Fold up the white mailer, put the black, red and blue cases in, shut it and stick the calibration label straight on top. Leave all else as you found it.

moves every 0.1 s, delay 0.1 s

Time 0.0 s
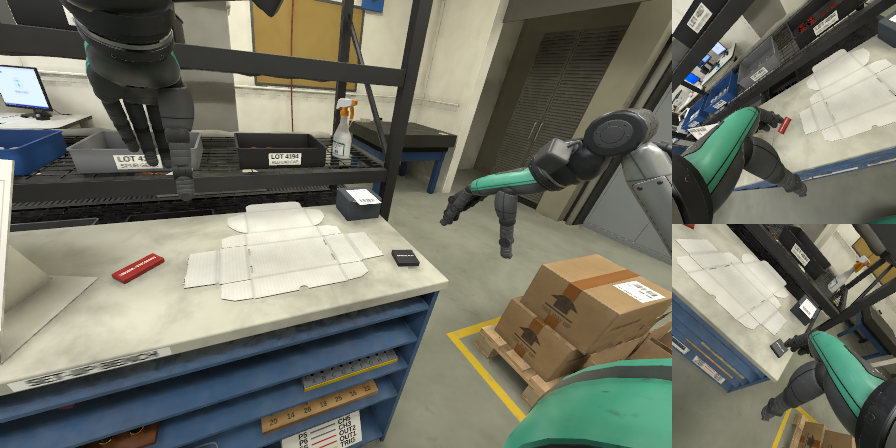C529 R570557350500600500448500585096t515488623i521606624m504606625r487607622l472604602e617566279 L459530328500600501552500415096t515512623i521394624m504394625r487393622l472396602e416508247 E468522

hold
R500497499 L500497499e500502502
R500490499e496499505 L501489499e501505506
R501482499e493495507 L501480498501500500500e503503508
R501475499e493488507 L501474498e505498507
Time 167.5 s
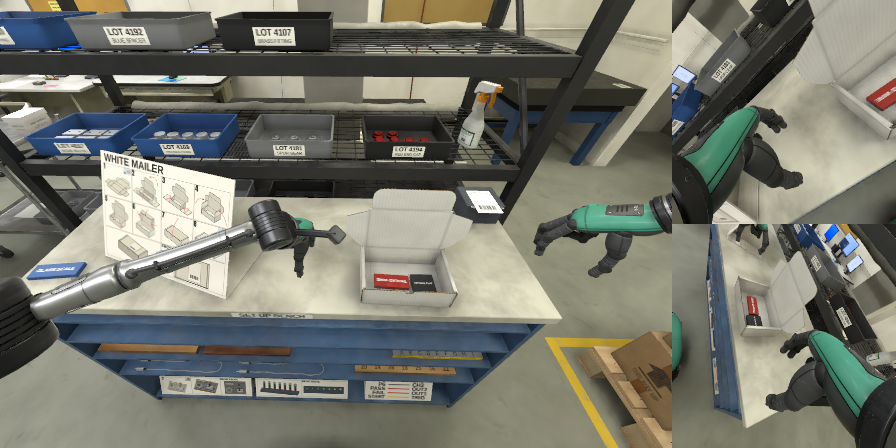C542 R611597330500600501425500566070t515504624i524589626m506589625r490540566l479539560e627563235 L483620350500600501487501401075t515498624i523408625m507408625r490460566l479461560e405573283 E502542

L480501446499499500500
L479500448499498500500
L470498460
L460495476
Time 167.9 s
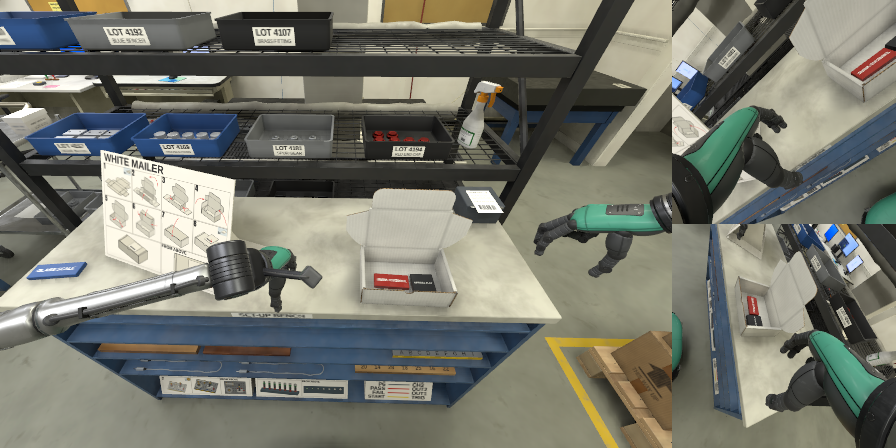C542 R611597331500600501425500566070t515504624i524589626m506589625r490540566l479539560e627563235 L474620329500600501489501401075t515498624i523408625m507408625r490460566l479461560e392569271 E502542

L452492495499499501500
L448491510
L447490518500499500500
L447490520500499500500
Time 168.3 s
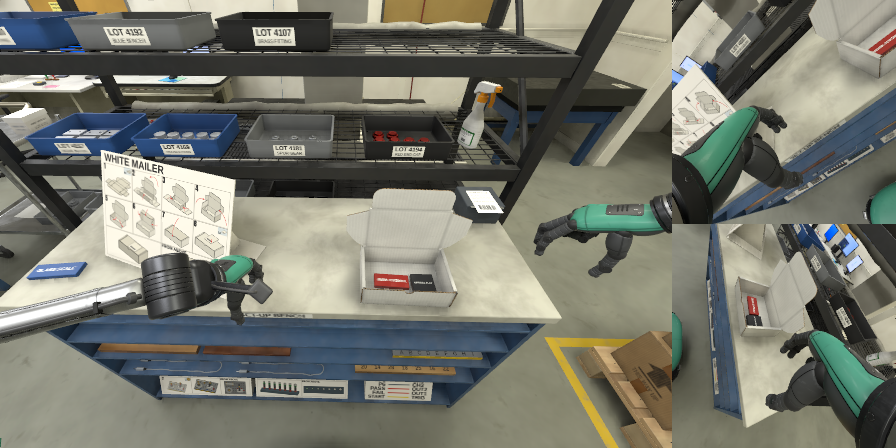C542 R611597331500600501425500566070t515504624i524589626m506589625r490540566l479539560e627563235 L456617324499600501490501401075t515498624i523408625m507408625r490460566l479461560e381557257 E502542

L447489519500498500500
L447489519
L447489518
L447490518500499500500
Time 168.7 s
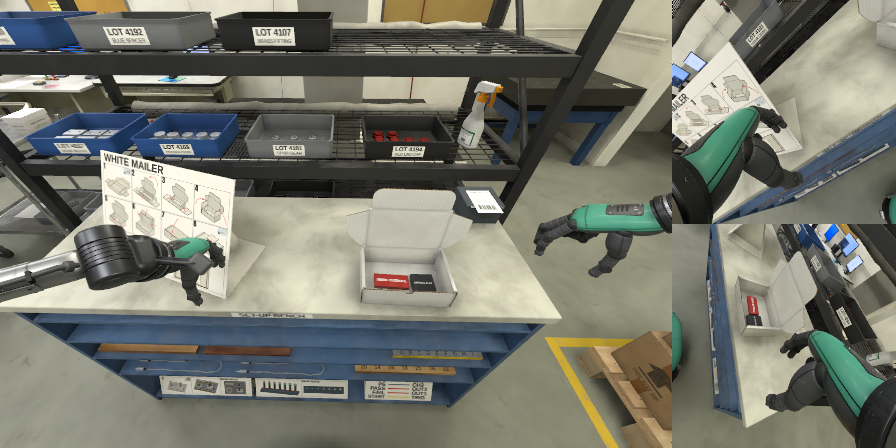C542 R611597331500600501425500566070t515504624i524589626m506589625r490540566l479539560e627563235 L438614331499600501492501400075t515498624i523408625m507408625r490460566l479461560e376544247 E502542

L446490518
L446490519500499500500
L447489519500499500500
L448489519500499500500
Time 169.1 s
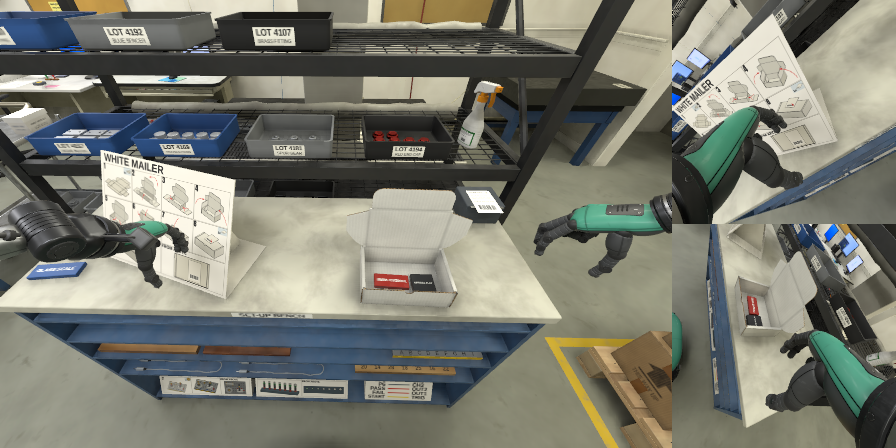C542 R611597331500600501425500566070t515504624i524589626m506589625r490540566l479539560e627563235 L413609339499600501493501400075t515498624i523408625m507408625r490460566l479461560e375538242 E502542

L447489518500499500500
L447490518500499500500
L447490518
L447490518500498501500
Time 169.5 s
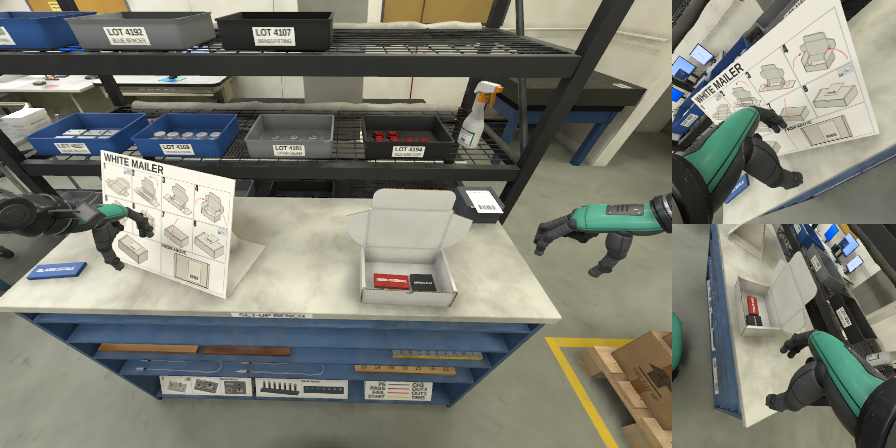C542 R611597331500600501425500566070t515504624i524589626m506589625r490540566l479539560e627563235 L395605346500600501494501400075t515498624i523408625m507408625r490460566l479461560e375537242 E502542

L448490518
L449490518
L456491516500499500500
L466493512
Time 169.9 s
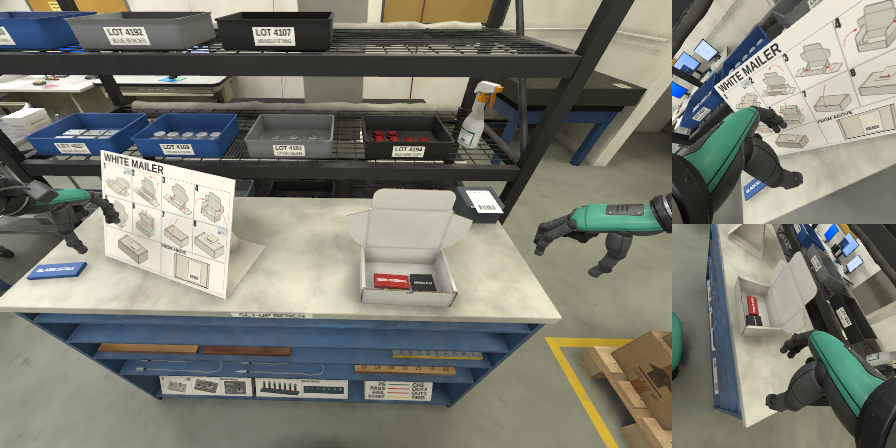C542 R611597331500600501425500566070t515504624i524589626m506589625r490540566l479539560e627563235 L371600354499600500496500400075t515498624i523408625m507408625r490460566l479461560e376542247 E502542

L481496507
hold
L500499500
hold
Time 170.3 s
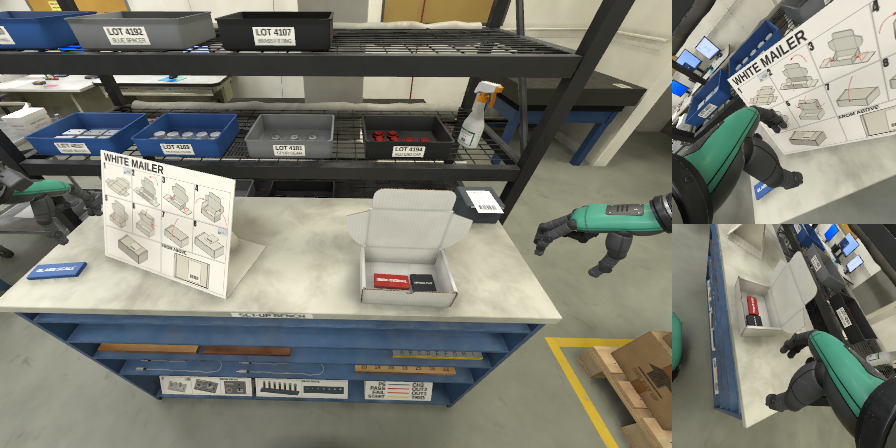C542 R611597330500600501425500566070t515504624i524589626m506589625r490540566l479539560e627563235 L362599357500600500497500400075t515498624i523408625m507408625r490460566l479461560e377545252 E502542

hold
E509500
E532500
E566500
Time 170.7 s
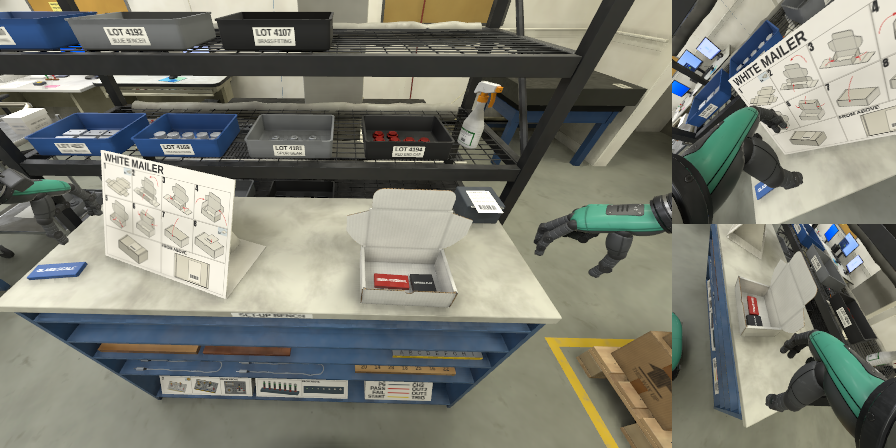C542 R612597330500600501425500566070t515504624i524589626m506589625r490540566l479539560e627563234 L362599358499600500497500400075t515498624i523408625m507408625r490460566l479461560e377545252 E502542

E598500
E617500
E617500
E598500
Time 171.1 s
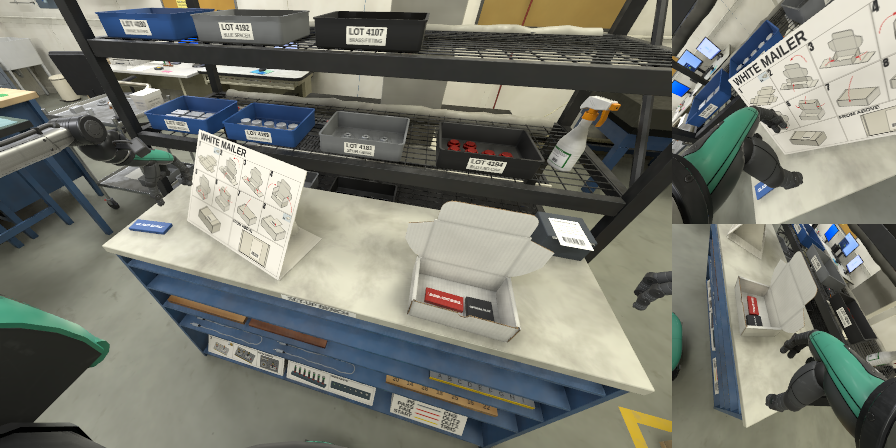C542 R638597291501600501450500587070t515504624i524589626m506589625r490540566l479539560e622563195 L409599396499600501465500406075t515498624i523408625m507408625r490460566l479461560e390545290 E520542

E564500
hold
hold
hold
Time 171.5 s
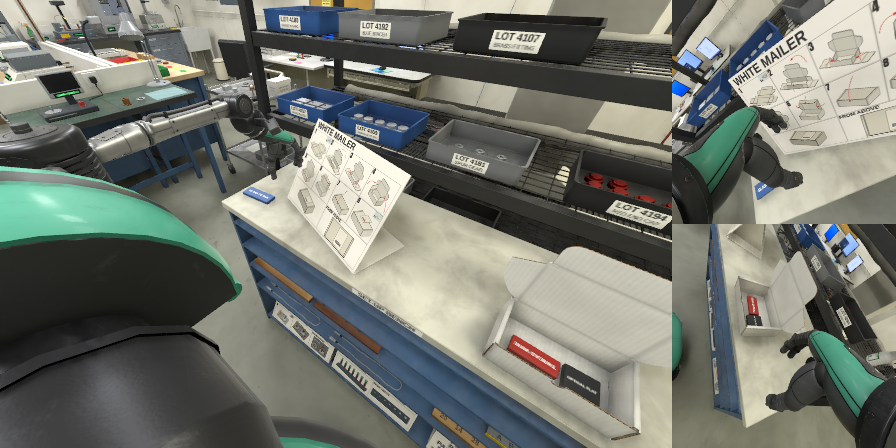C542 R650597245501600500480500598070t515504624i524589626m506589625r490540566l479539560e604563159 L467599417500600501437500422075t515498624i523408625m507408625r490460566l479461560e415545323 E539542

hold
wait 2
B500501500
B501506500
B502516500
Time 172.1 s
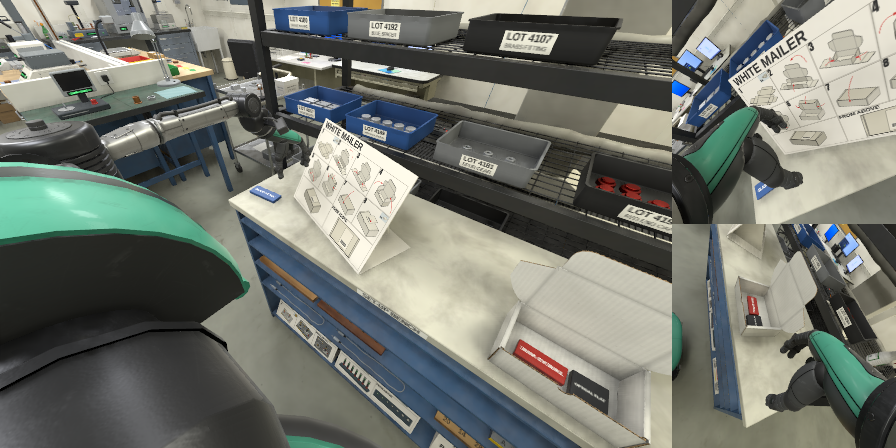C542 R650597241501600500483500598070t515504624i524589626m506589625r490540566l479539560e603563156 L472599418500600501435500424075t515498624i523408625m507408625r490460566l479461560e417545326 E540542

B503528500
L496503504 B503539501
B504548501
B505554501
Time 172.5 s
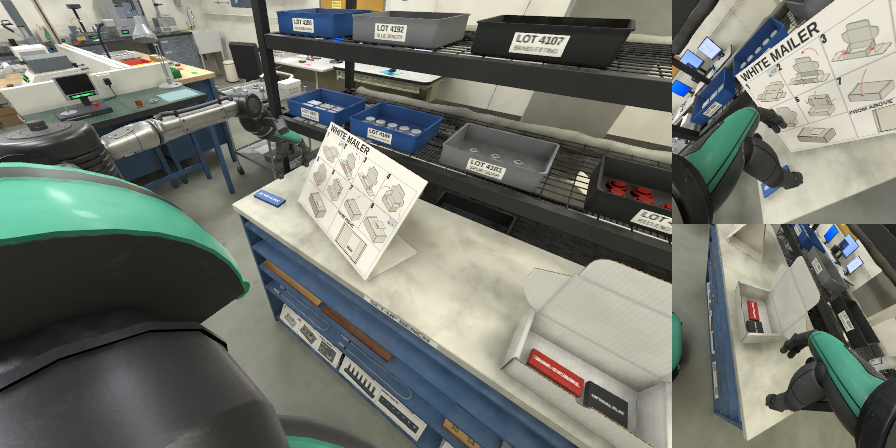C542 R650597241500600501483499598070t515504624i524589626m506589625r490540566l479539560e601564158 L471598418499600501435500424075t515498624i523408625m507408625r490460566l479461560e416545327 E540542

B506557500
B505557501
B505554501
B505549501
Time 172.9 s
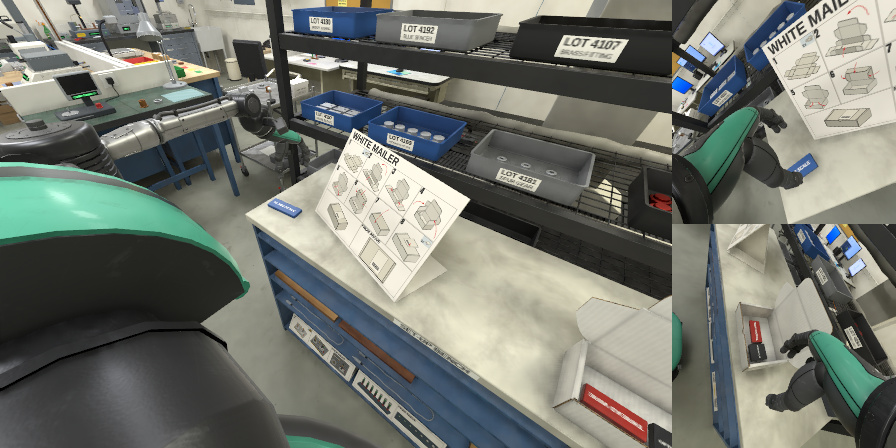C542 R650597241501600500483500598070t515504624i524589626m506589625r490540566l479539560e603563156 L472599418500600501435500424075t515498624i523408625m507408625r490460566l479461560e417545325 E540542

B504542500
B503532500
B502520500
hold
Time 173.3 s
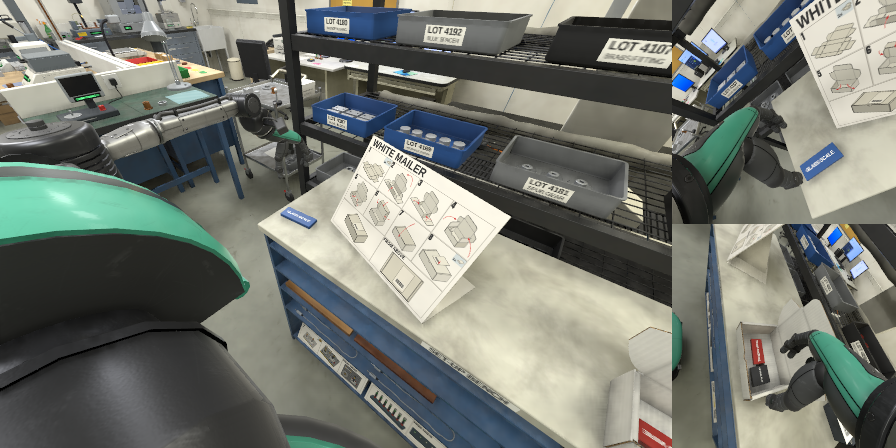C542 R650596241501600500483500598070t515504624i524589626m506589625r490540566l479539560e604563155 L472599417500600500435500424075t515498624i523408625m507408625r490460566l479461560e418545324 E540542

hold
hold
hold
hold
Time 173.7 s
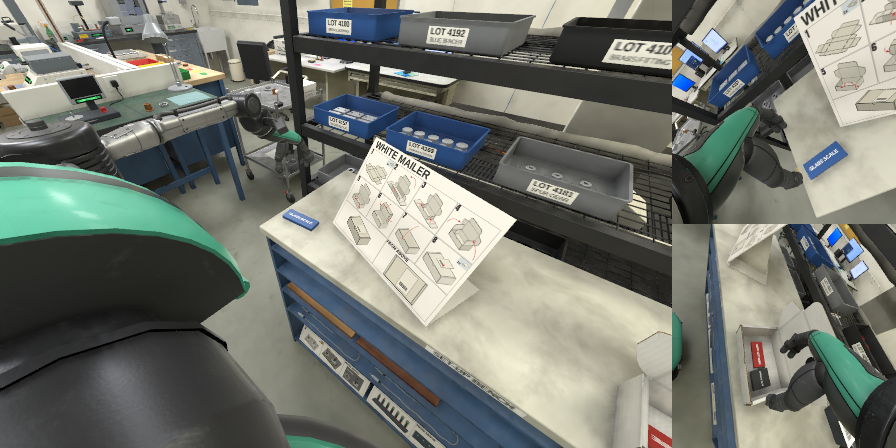C542 R650597241501600500483500598070t515504624i524589626m506589625r490540566l479539560e603563156 L471599418500600501435500424075t515498624i523408625m507408625r490460566l479461560e417545326 E540542

hold
hold
hold
hold
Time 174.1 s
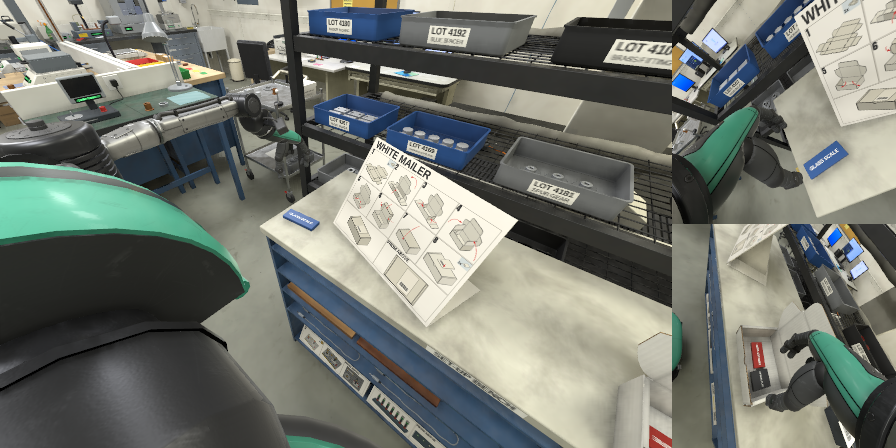C542 R650597241501600500483500598070t515504624i524589626m506589625r490540566l479539560e603563156 L472599418500600501435500424075t515498624i523408625m507408625r490460566l479461560e418545325 E540542

R501501499 L501500499
R500506500e499514504 L500506500e500508500
R499514501e498529507 L499516501e500519500
R499524501e497539508 L499526500e500527500
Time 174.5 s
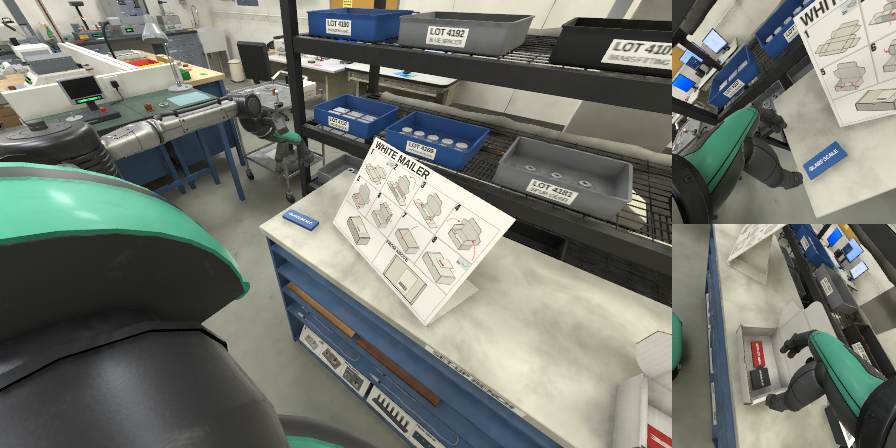C542 R650597241501600501483500598070t515504624i524589626m506589625r490540566l479539560e602564157 L472599418500600501435501424075t515498624i523408625m507408625r490460566l479461560e417545326 E540542

R500528501e497539507 L500529500e500528500
R500526500e498535506 L501525500e500526500
R500523500e499531505 L500522500e500524501
R500520500e500528504 L499519500e500522501
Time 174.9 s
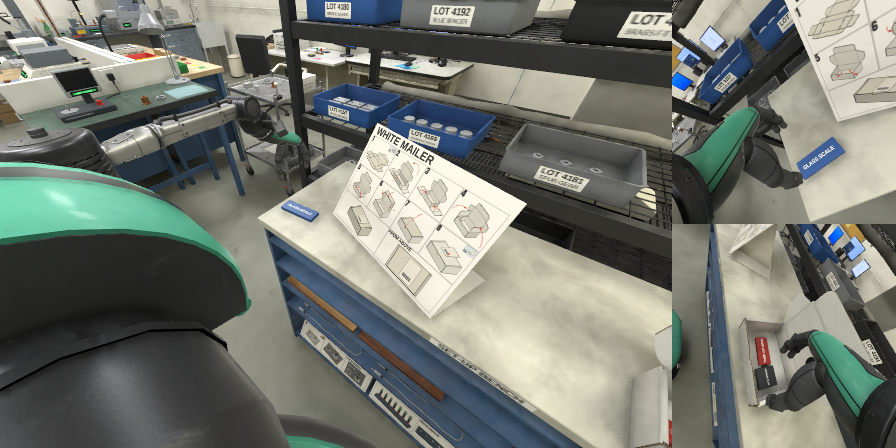C543 R649599240501600501483500598070t515504624i524589626m506589625r490540566l479539560e600571158 L471601416500600501435500424075t515498624i523408625m507408625r490460566l479461560e416547324 E540542

R500519500e500528505 L499519500e499521500
R499516500e500528505 L500517500e499520500
R500511500e501525505 L500510500e498516500
R500503500e501515504 Le499509500
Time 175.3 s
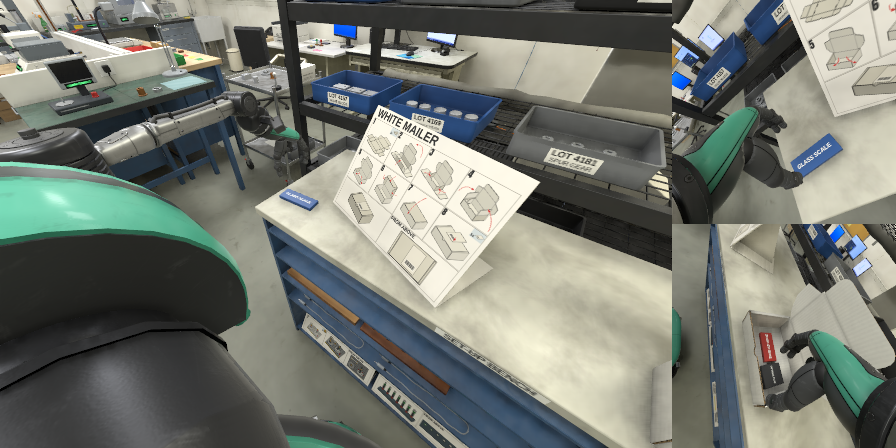C544 R648598238501600500483500598070t515504624i524589626m506589625r490540566l479539560e598573158 L469600415500600501435500424075t515498624i523408625m507408625r490460566l479461560e414546323 E540542

hold
hold
L499501499
hold
